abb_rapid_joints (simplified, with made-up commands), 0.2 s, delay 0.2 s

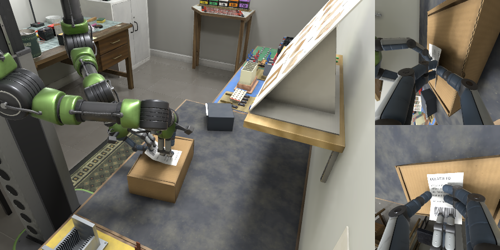R joints -19 17 71 53 -79 97, 529 48 114, -3 24 -97, 11 -96 -24, 21, tips 0 -20 145, 12 18 147, -12 19 147. L joints -41 -12 99 -15 -74 51, 464 28 107, 86 10 -50, -50 -6 -86, 0, tips 0 5 144, 12 -7 146, -12 -6 146. Torso joints 784. Base. Camera 833 -593 691, -29 77 -57, 93 37 3
T_ROB_R: MoveAbsJ [-19.3,17.3,71.3,52.7,-79.2,96.7], v10, fine, tool0;
T_ROB_R: g_MoveTo 21.2;
T_ROB_R: Set_thumb [0.0,-19.7,145.4];
T_ROB_R: Set_index [11.5,18.3,146.8];
T_ROB_R: Set_middle [-11.5,19.0,146.9];
T_ROB_L: MoveAbsJ [-41.3,-11.9,99.4,-14.8,-74.1,50.5], v10, fine, tool0;
T_ROB_L: g_MoveTo 0.0;
T_ROB_L: Set_thumb [0.0,5.0,143.7];
T_ROB_L: Set_index [11.5,-6.6,146.0];
T_ROB_L: Set_middle [-11.5,-6.3,145.8];
Set_torso [784.2];
Set_base [0.0,0.0,0.0];

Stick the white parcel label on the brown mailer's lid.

T_ROB_R: MoveAbsJ [-19.4,18.0,66.5,53.5,-76.5,93.2], v100, fine, tool0;
T_ROB_R: g_MoveTo 21.4;
T_ROB_R: Set_thumb [0.0,-19.8,145.4];
T_ROB_R: Set_index [11.5,19.0,146.9];
T_ROB_R: Set_middle [-11.5,19.5,147.0];
T_ROB_L: MoveAbsJ [-39.7,-11.0,99.4,-11.4,-76.6,48.1], v80, fine, tool0;
T_ROB_L: g_MoveTo 0.2;
T_ROB_L: Set_thumb [0.0,-13.0,134.3];
T_ROB_L: Set_index [11.5,11.4,136.9];
T_ROB_L: Set_middle [-11.5,10.8,136.8];
